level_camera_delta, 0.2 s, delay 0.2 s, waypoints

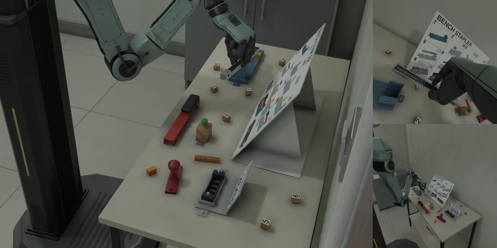R 183 783 1389, 3 100 -4, 79 -5 -61, 6, tips 19 38 148, 21 72 150, 8 54 77, -13 51 68. Base. Camera 911, 1 60 80, 100 -2 0

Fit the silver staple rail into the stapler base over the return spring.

R533509615502481500494t502520494i503481493m500500500r500500500
